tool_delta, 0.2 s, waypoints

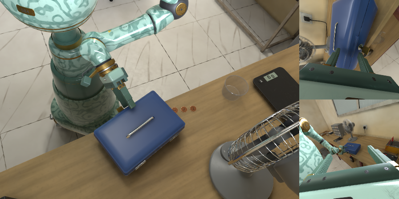R -490 353 334, 96 21 -19, -20 4 -98, 110. L -18 669 347, 52 58 -62, -37 81 45, 55. Camera 747, 7 87 48, 100 -8 0

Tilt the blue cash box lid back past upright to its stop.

R500500500 L499493511500500500500
